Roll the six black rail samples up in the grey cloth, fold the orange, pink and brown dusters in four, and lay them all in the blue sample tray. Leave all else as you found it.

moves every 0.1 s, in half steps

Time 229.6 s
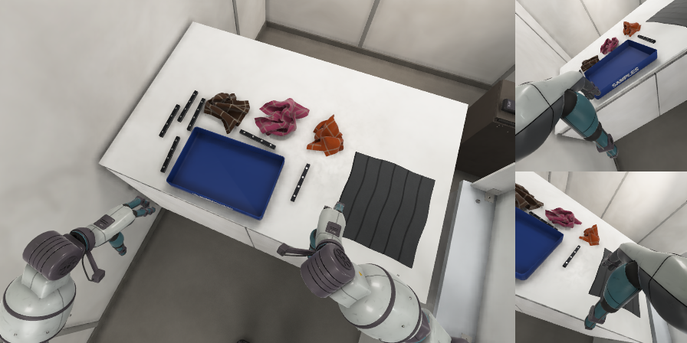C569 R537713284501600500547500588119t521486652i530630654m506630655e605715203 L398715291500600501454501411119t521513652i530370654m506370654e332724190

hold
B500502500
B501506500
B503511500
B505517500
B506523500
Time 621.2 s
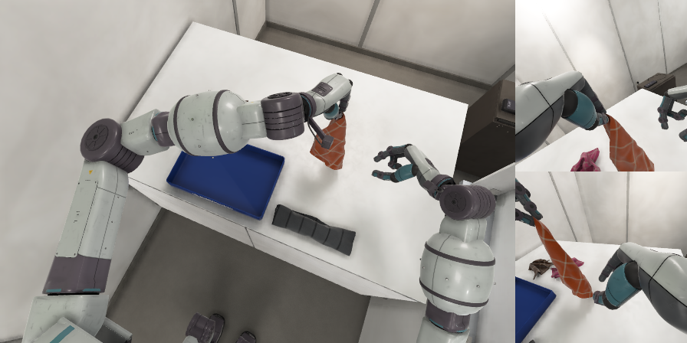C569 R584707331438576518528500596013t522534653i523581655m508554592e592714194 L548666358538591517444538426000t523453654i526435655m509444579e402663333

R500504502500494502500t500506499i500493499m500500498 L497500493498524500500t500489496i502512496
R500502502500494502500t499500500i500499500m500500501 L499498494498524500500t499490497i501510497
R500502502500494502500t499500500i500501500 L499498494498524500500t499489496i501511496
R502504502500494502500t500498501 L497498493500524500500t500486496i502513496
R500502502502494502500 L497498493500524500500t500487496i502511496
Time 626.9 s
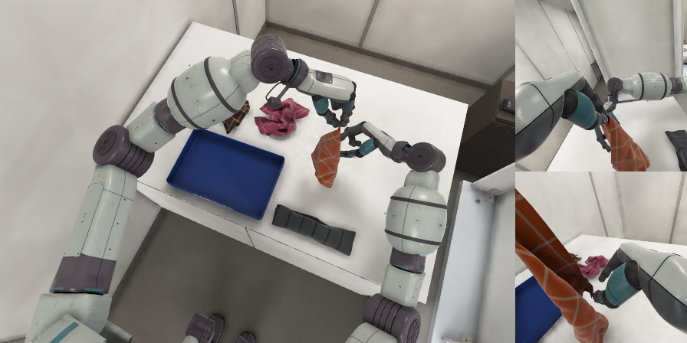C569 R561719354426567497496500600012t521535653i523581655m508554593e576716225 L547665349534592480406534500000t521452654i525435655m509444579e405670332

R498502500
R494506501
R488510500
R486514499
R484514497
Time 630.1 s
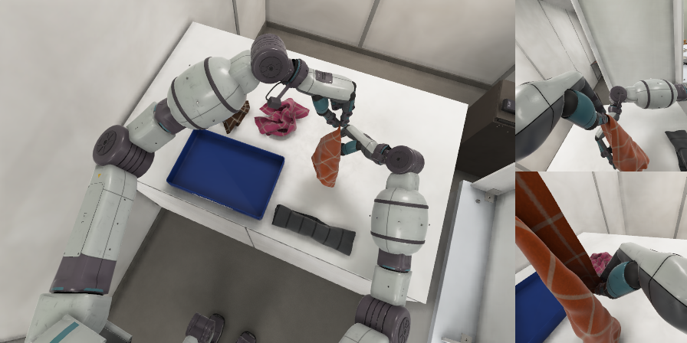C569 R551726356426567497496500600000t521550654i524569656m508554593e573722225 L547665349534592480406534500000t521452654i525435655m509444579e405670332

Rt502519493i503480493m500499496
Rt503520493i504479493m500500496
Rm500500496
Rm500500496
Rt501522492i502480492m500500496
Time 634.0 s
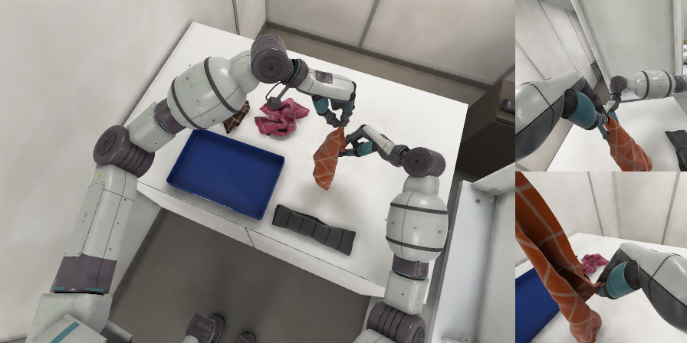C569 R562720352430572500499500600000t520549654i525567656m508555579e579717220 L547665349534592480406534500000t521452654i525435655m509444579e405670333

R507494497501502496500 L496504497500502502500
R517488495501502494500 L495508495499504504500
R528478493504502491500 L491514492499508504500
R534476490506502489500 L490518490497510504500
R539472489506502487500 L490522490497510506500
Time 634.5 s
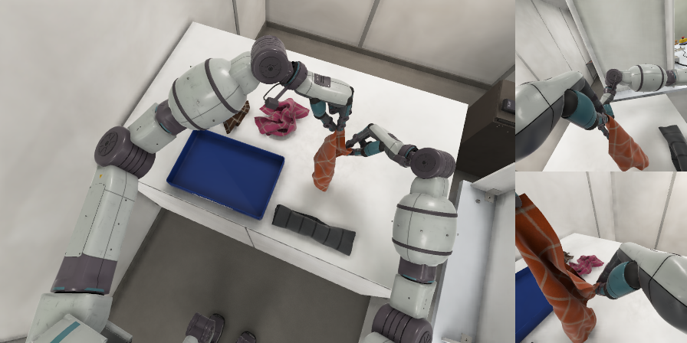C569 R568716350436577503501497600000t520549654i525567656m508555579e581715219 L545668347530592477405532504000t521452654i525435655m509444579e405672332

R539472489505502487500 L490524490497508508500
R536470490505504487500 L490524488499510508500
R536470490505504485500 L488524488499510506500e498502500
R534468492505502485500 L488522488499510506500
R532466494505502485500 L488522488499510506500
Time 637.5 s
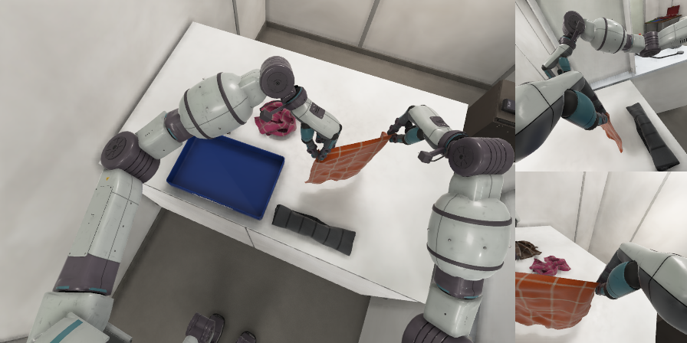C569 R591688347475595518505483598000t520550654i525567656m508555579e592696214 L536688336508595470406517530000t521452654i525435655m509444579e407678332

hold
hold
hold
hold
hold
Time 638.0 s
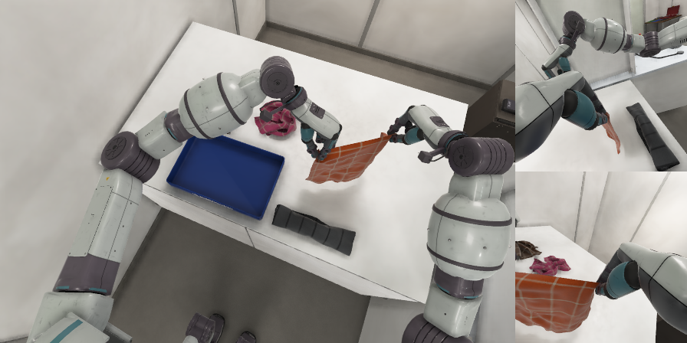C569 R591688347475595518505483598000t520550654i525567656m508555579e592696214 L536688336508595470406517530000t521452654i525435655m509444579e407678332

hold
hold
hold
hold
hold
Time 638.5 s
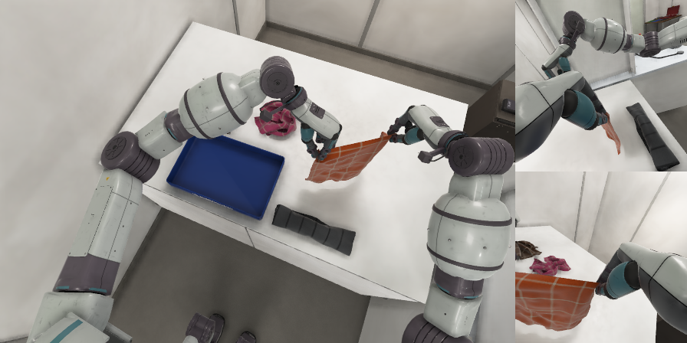C569 R591688347475595518505483598000t520550654i525567656m508555579e592696214 L536688336508595470406517530000t521452654i525435655m509444579e407678332

hold
hold
hold
hold
hold
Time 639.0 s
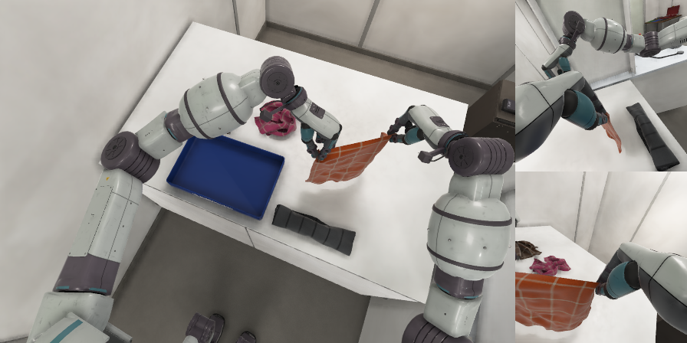C569 R591688347475595518505483598000t520550654i525567656m508555579e592696214 L536688336508595470406517530000t521452654i525435655m509444579e407678332

hold
hold
hold
hold
hold
hold
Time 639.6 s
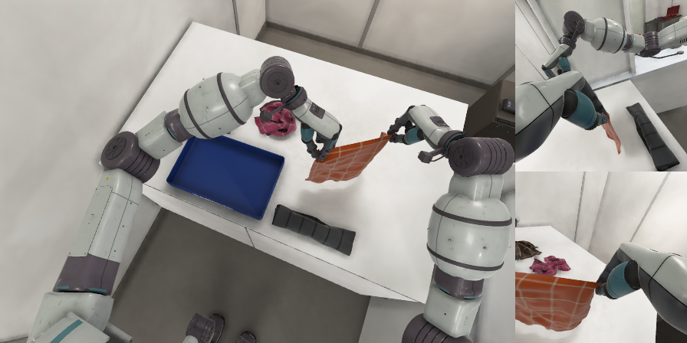C569 R591688347475595518505483598000t520550654i525567656m508555579e592696214 L536688336508595470406517530000t521452654i525435655m509444579e407678332

hold
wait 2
R502500502 L500500502
R502500513 L502500513
R501500529 L501500529t501491497
R501502549 L501502547
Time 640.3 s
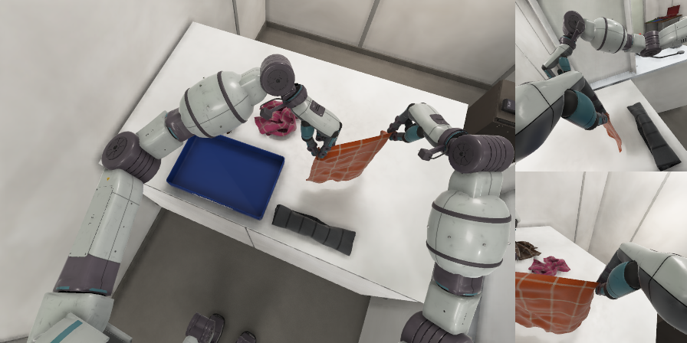C569 R591688350475595518505483598000t520550654i525567656m508555579e591695216 L536688338508595470406518530000t521452654i525435655m509444579e408677332

R501504563 L503504562
R501504569500500498500 L504502568
R502502567 L503502570t501490497
R502504565 L506504566t501488496i502513495e537478497
R504510558 L506512558t501486496i502515495
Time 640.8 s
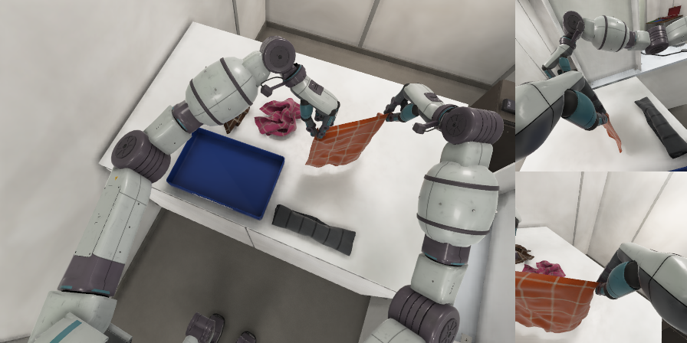C569 R592689366474595517504483599000t520550654i525567656m508555579e584689231 L537689355508595470406518530000t521452654i525435655m509444579e416675331

R507520526 L509522526t502485495i503517494
R512532490 L510532490t502483494i503518493
R513534464 L511534463t502481493i503519492
R513530454 L511530453t501486495i502513495
R511526453 L508528455t501491498i502510497
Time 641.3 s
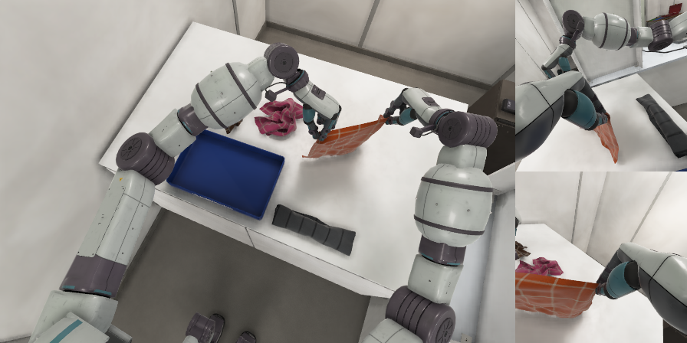C569 R594695364475595518505483598000t520550654i525567656m508555579e585693228 L539696353508595470406517530000t521452653i525436655m509444579e416678330

R510524457 L508524457
R508522457 L508520457e487514502
R510518455 L510518455t501490497e488514500
R511516453 L511514453i501512496e492512501
R512514455 L511516453i501511496e492514499
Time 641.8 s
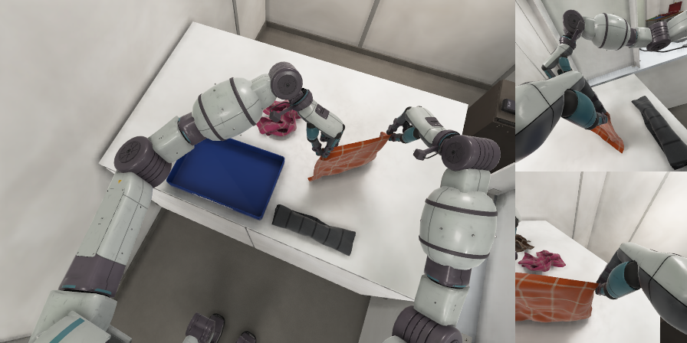C569 R596700353476595518505482598000t520550654i525567656m508555579e589700217 L542701342508595471406517530000t521452654i525435655m509444579e413683330

R510518455 L508518455
R510518457 L510520459
R510522459496500499500 L509522461498502502500
R509524463e513508462 L509524463
R508528467494500499500e512504466 L509528465498500502500
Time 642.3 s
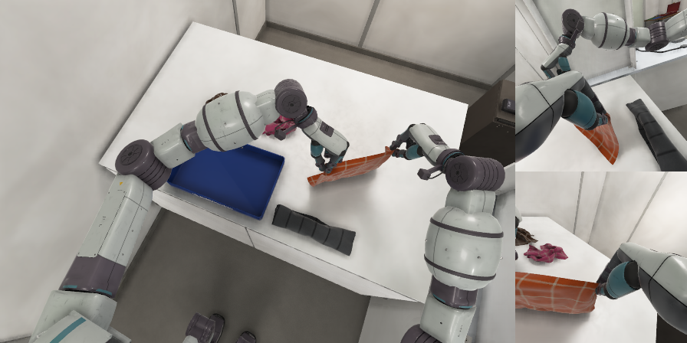C569 R598706342476596517505484599000t520550654i525567656m508555579e593704206 L544706331507595470406517530000t521454654i525437654m509444579e412686329

R508530469494500499500 L506532469497500504500
R505530472494500497500 L505530471
R507530473494500497500 L507530471497502504500
R507532473492500497500 L507532471495500503500
R507534473492500497500 L507534471495500503500
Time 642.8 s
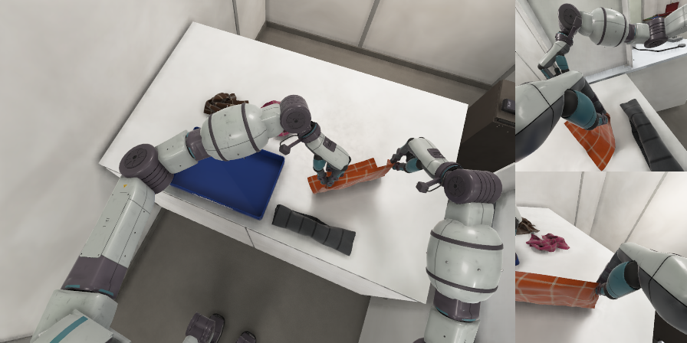C569 R600713335479597512505488599000t520550654i525567656m508555579e595706199 L546714323505595468406515530000t521454654i525437654m509444579e413691328

R505534474492500497500 L507534475497500504500e503510496
R504532476492500499500 L506532477499502504500
R504530480492500499500 L506530479497502504500
R505532483492500497500 L506532481497500504500
R505532485492500497500 L505532485497500504500
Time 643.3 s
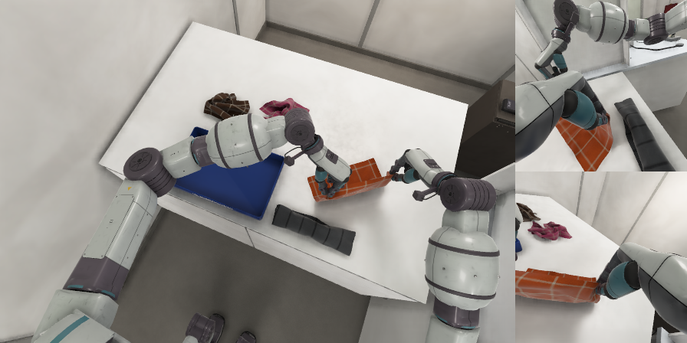C569 R602722329481598506504495600000t520550654i525567656m508555579e595707194 L547722317501594466406512530000t521454654i525437654m509444579e414694327

R503530486491500496500 L503532484499500504500
R500526488492500499500 L503526486499500504500
R501518492494500499500 L502518490
R501512496 L501510496
R500504500
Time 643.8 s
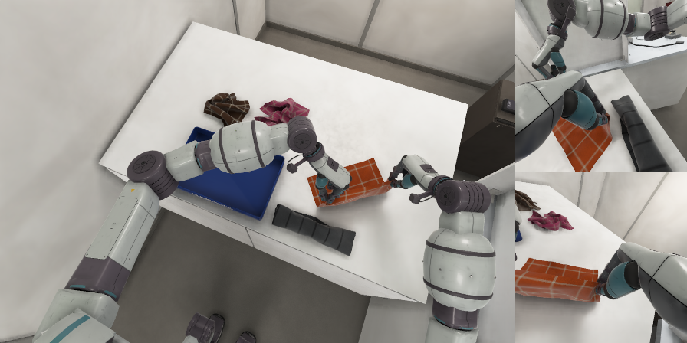C569 R602728326483598501505500600000t520550654i525567656m508555579e595708193 L548728314499594465405510530000t521454654i525437654m509444579e415697326

hold
hold
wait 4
R497502506498500500500 L499502506498500500500
R495504515 L495504513
R493506527496500499500 L494506523498500498500
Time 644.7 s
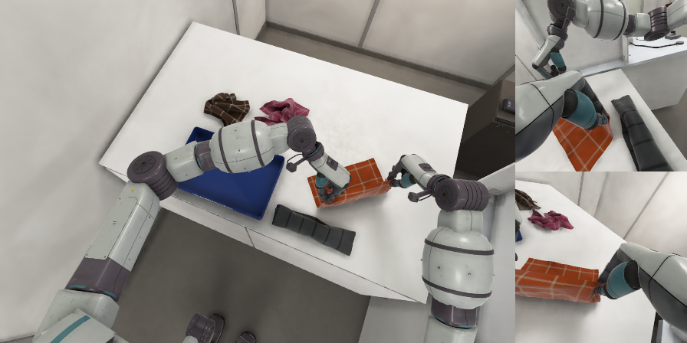C569 R602728327483598500504501600000t520550654i525567656m508555579e595708195 L548728316499593464405511530000t521454654i525437654m509444579e415698326

R492508533494502501500 L491510529499500496500
R491512535492502501500 L490514531499500494500
R490516535492500499500 L491516529499500496500e490508500
R490518533494500499500 L493518527499500496500e492506501
R492520531494500499500 L493520527499500496500
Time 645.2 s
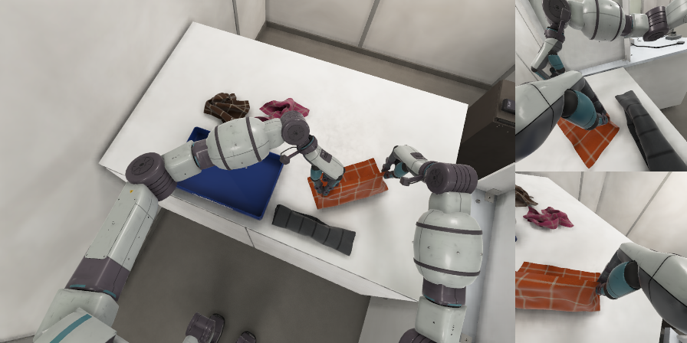C569 R599731335482598494505507600000t520550654i525567656m508555579e592707206 L545732323503593463406515530000t521454654i525437654m509444579e413700326

R493522529494500499500 L491522525499500496500
R491522529494500499500 L491524527499500496500
R491526529494500501500 L491526525499500496500
R493526527494500501500 L494526523499500496500
R493526525494500499500 L494526521499500496500
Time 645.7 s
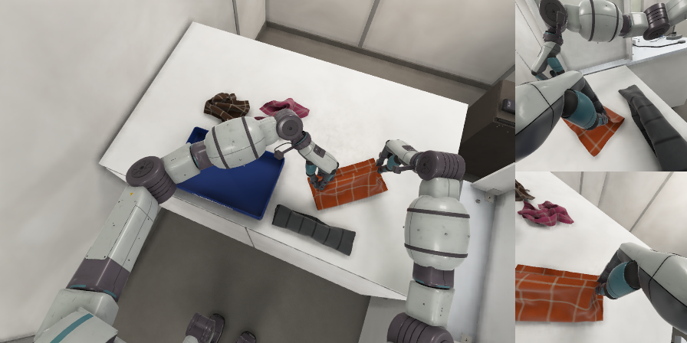C569 R598737342482598489505512599000t520550654i525567656m508555579e587707215 L544737329506592462406519530000t521454654i525437654m509444579e412704324

R494524521494500499500 L494526519499500496500
R495524517496500499500 L495524515
R497524516496500499500 L495522513500500498500
R497524514496500499500 L495524513500500498500
R495524515496500499500 L497526514500500498500
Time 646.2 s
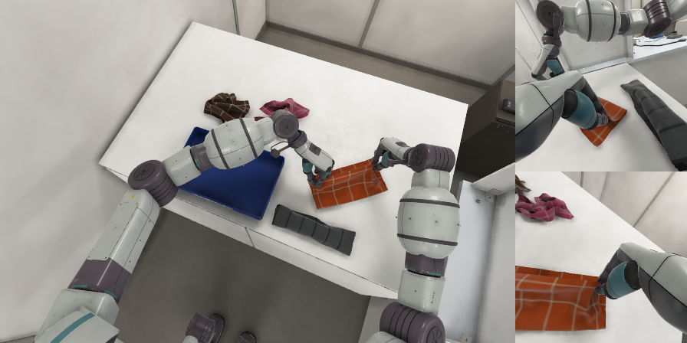C569 R597743346482597484505517598000t520550654i525567656m508555579e584707221 L543743333509592461407522530000t521454654i525437654m509444579e412707323

R497526514496500499500 L498526512498500498500
R497524514496500499500 L498524512e499506496
R498520512496500499500 L496520509500500498500e498504498
R498512510 L497512508500500498500e498502498
R499506504 L497508504
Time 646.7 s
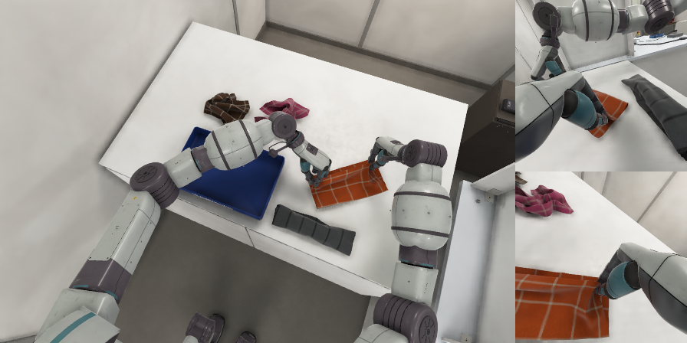C569 R596749350482596481505520598000t520550654i525567656m508555579e581706226 L542749336511591461408524530000t521454654i525437654m509444579e412710322

L500502502
hold
hold
hold
R500502502 L500504502
R501506504 L500506502
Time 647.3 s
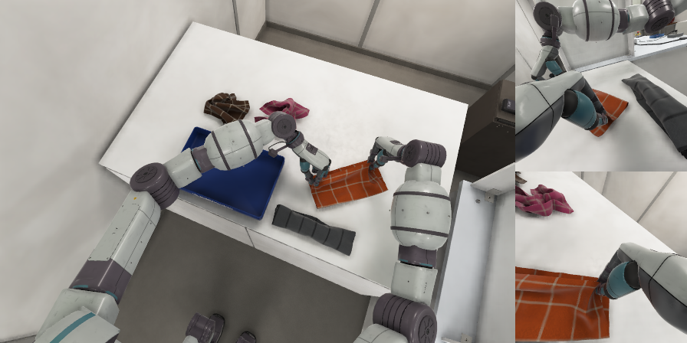C569 R596750350482597481505520598000t520550654i525567656m508555579e581707226 L542750337511591461408524530000t521454654i525437654m509444579e412710322

R501510506 L499510504
R501512506 L499512506
R499514508 L499514508
R499514508 L499514506
R501512506 L499512504
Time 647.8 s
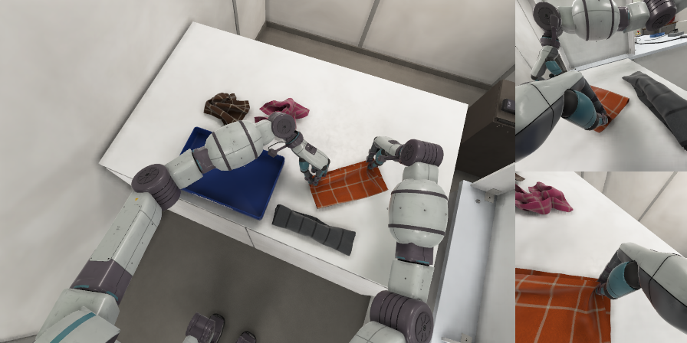C569 R596753352482597481504520598000t520550654i525567656m508555579e579707228 L542753338511591461408524530000t521454654i525437654m509444579e413711321

R502508502 L499508504
L500504502
hold
R500500500
hold
Ri503480493
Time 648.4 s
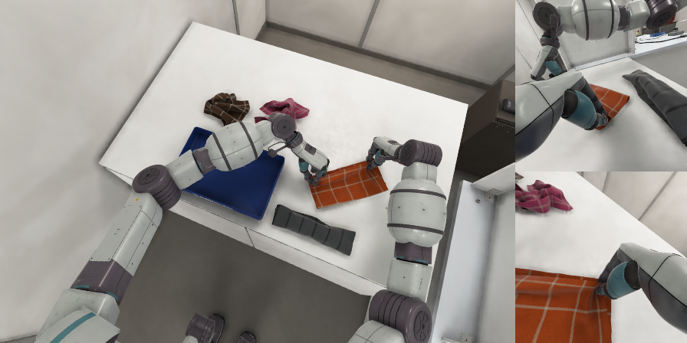C569 R596754352482597481505520598000t520550654i525567656m508555579e579707228 L542754338511591461408524530000t521454654i525437654m509444579e413711321

Rt503512496i502488496m500500503 Lt501494498i501502499m500501503
Rt502496499i499504499m500500507 Lt501505499i498485502m500502509
Rt502485499i498516500m500497511 Lt500512499i498483500m500500510
Rt502484499i497520499m500499510 Lt500513499i496477501m500500508
Rm500500507 Lt500510500i498483499m500500507
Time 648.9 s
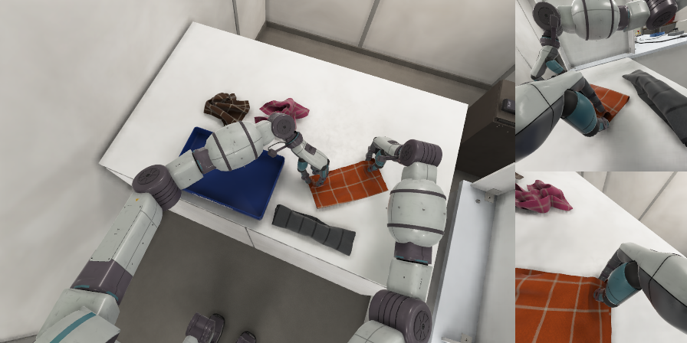C569 R596754352482597481505520598011t522535653i523581655m508553590e579707228 L541754338511591461408524530012t521465653i523420656m509445589e413711321

Rt500494500i499506500m500500503 Li499493499
Rm500500502 Lm500500502
Rm500500501 Lm500500501
hold
Rt500501500 Lt500501500
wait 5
R501500506t500497500i500503500 L497500504t500506500i500496500
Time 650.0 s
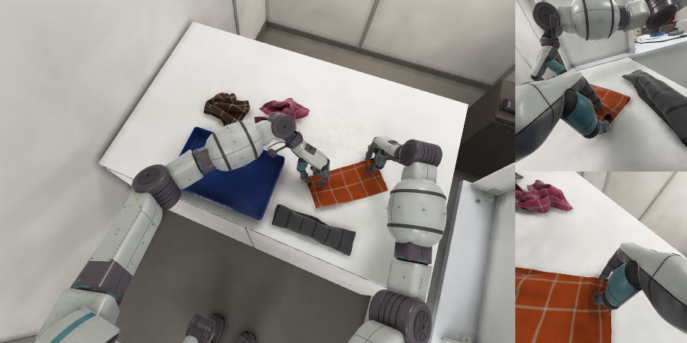C569 R596754352482597481505520598016t522533653i523584655m509554593e579707228 L541754338511591461408524530016t522467653i523416655m509446593e413711321

R500498510t500493500i499506500 L494500509t499510500i499494500
R499498518 L491498517t499511500i499494500
R498498522 L488498520t499509500
R498496524500502500500 L488496522500498500500
R500488520502504500500 L490490521t500504500
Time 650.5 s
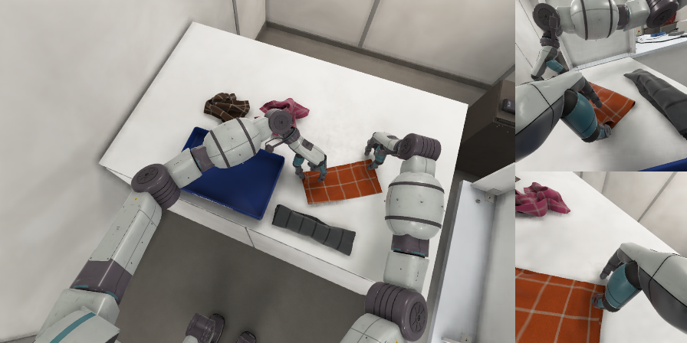C569 R596753356482596481505520598025t522526653i522590655m509554593e576705233 L539753342511591461407524529030t521478653i522410655m509446593e413710321

R501474516506510503500e506488503 L492474519501492504500t500502500
R504460513509516506500 L495460515502488509500t500497500
R506454509511520506500 L497452514504486511500t500495500e482460519
R505454507513518506500 L498452510504486511500
R505464505509516504500 L498462510502488509500
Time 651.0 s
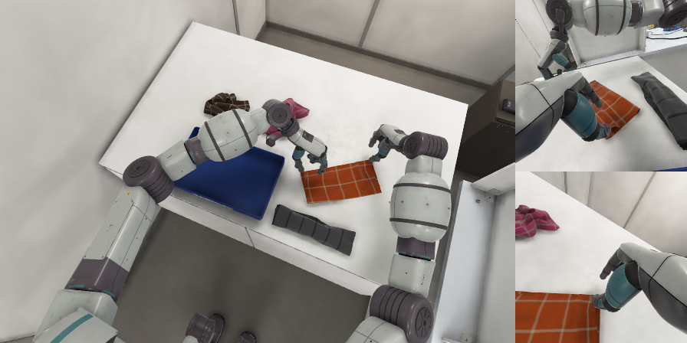C569 R596743360475597492518512598025t522526653i522590655m509554593e579704231 L538743347508593464403516520027t521475653i522410655m509446593e410703325

R503474505508512503500 L499474508501492506500
R499486504 L501486504499496504500
L500494502
hold
hold
R498498489502508500500 L502498502500498500500
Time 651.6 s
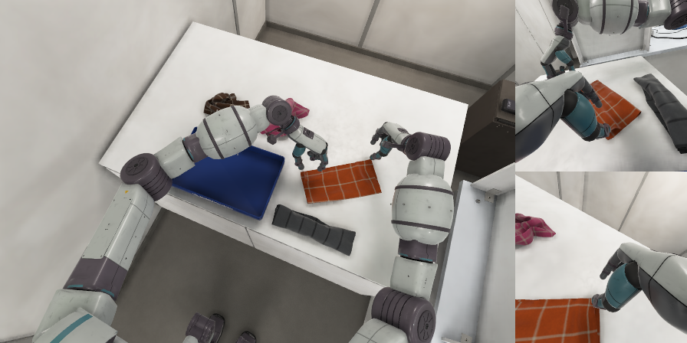C569 R597740361474597495522511597025t522526653i522590655m509554593e580704230 L538740347507593464402514517027t521475653i522410655m509446593e409701326

R494498477504516501500 L505498505502496502500
R491496460506524501500 L508494510502496502500
R487494451508530503500 L510492510502494502500
R486492445508534503500 L510492514499492504500
R484494444508536503500e525530419 L510492514501492504500
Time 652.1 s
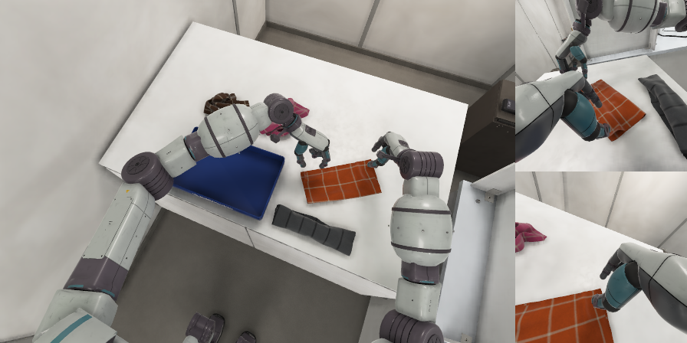C569 R594739352474596506543506590025t522526653i522590655m509554593e585712214 L540739350506593465401511512027t521475653i522410655m509446593e411699326

R482494444508536503500e522524425 L510492514501494504500
R484496444508534503500 L510494514501494504500
R482496446508534503500 L512494514501492504500
R481496450506534503500 L514494513501492504500
R476498453506536503500 L519498510501492504500
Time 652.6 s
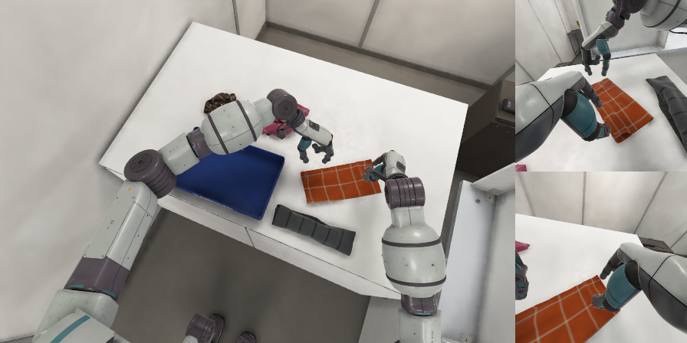C569 R589737339476595522569501573025t522526653i522590655m509554593e589719196 L542737353505594465400508506027t521475653i522410655m509446593e414696327

R472504456504536503500 L523502508501492504500
R466510461500536502500 L529508507499492504500
R463512467498536500500 L535510507499492504500
R459514468498536500500e486520501 L538514503501490506500
R457516470498534500500 L538514503501490506500
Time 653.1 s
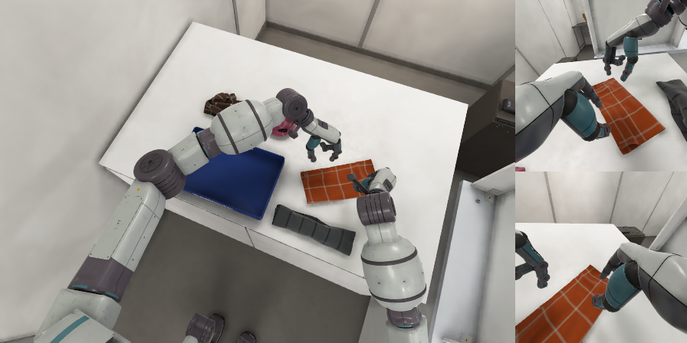C569 R581739329484594531588500547025t522526653i522590655m509554593e586725191 L550739355503594465400503499027t521475653i522410655m509446593e422694325

R458516472498534500500 L541514499501490504500
R460524474496534499500 L541520499502490502500e536494494
R466526484496528499500 L537522497502492502500
R475524491498520500500 L530522493502494500500
R480522498498514500500 L524522490502494500500
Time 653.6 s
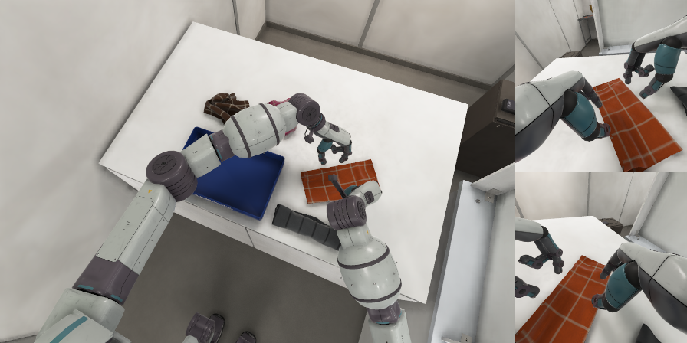C569 R573744324493594534597499523025t522526653i522590655m509554593e581732194 L560744354503594466400500492027t521475653i522410655m509446593e431693323

R484524501498512500500 L522522490
R485524503498510500500 L523522488500496498500
R487524504498510500500e488508512 L521522488500496498500
R489520502498508500500 L516520491
R493512503500506498500 L512512492500498500500
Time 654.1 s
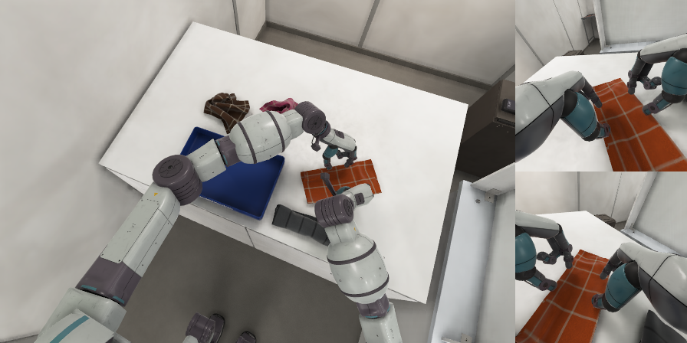C569 R570749324496594534599499514025t522526653i522590655m509554593e577735197 L565749352505594466401501488027t521475653i522410655m509446593e434696321

L507510495500498500500
hold
R500500500
hold
R500502500
R500506500 L500504500
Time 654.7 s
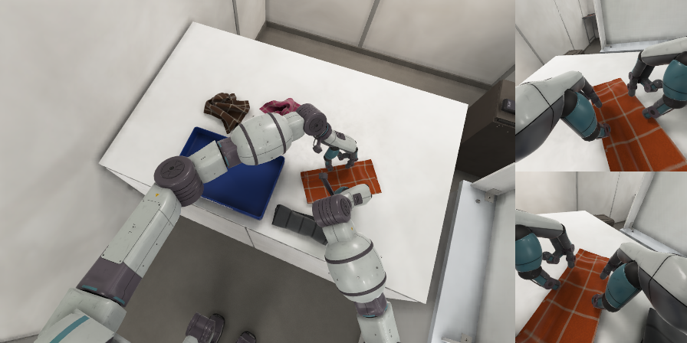C569 R569750324497594534599499513025t522526653i522590655m509554593e577736197 L566750351505594466401501487027t521475653i522410655m509446593e435697321

R500512500 L500510500
R500518500 L502516500
R500522500 L502520500
R500522500 L502518500
R500518498 L500516500
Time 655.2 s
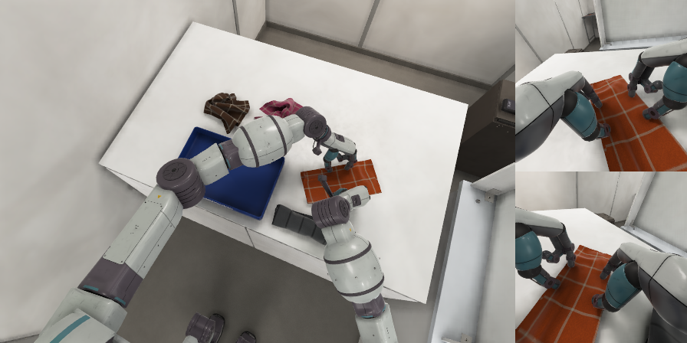C569 R569755324497594534599499513025t522526653i522590655m509554593e576737196 L566755351505594466401501487027t521475653i522410655m509446593e436699320

R500512500 L500514500
R500512500 L498514500
R500514500 L500514500
R502516500t499499500i500501499 L500516502
R502516502 Lt500500501
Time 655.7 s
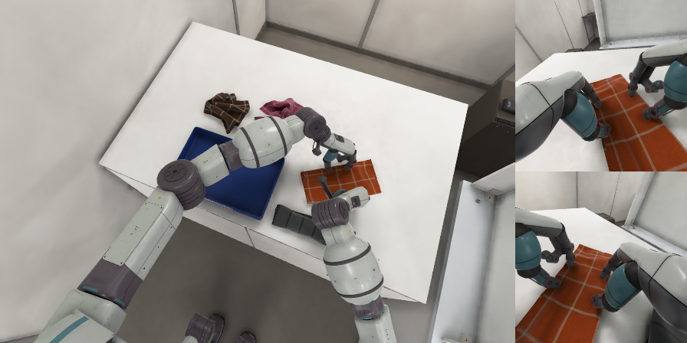C569 R569756324497594535599499513025t523526653i522590655m509554593e575738195 L566755351505594466401501488026t522474653i522410655m509446593e437699319

L500516500
Rt497498500
Rt498500500i499501500
Rt499505500i500496500m500500499 Lt499499500i500502500
Rt499514498i501487498m500500496 Lt500495500i501505500
Rt500524494i503478495
Rt501528492i504476493m500500496 Li500505500
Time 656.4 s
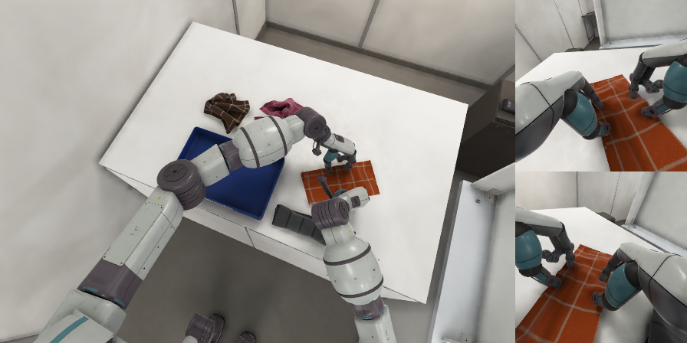C569 R569756324496594535599499513010t524536652i524579652m509554590e575738195 L566755351504594466401500488022t523471653i523413655m509446593e437699319

Rt500522494i503482495m500500496 Lt499495500i500505500
Rt500513497i501489497m500500496 Li500505500
Ri501489497m500500496 Lt498495500i501505500
Rt500514496i502487496m500500496 Lt498495500i501505500
Rt501515495i503485495m500500496 Lt498494500i501505500
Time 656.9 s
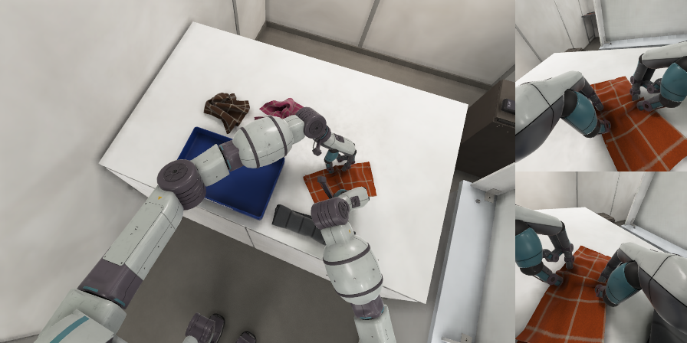C569 R569757324497594535599499513000t524549649i525570651m509554584e575738195 L566755351504594466401500488015t524468654i523419655m509446593e437699319

Rt501516495i503484495m500500496 Li500505500
Rt501517494i503483494m500501497 Lt497493499i500505500
Ri502482494m500501498 Lt497493499i500505500
Rt500519493i502481493m500501498 Li501505500
Rt501519493i503481493m500501499 Lt498495500i501506500
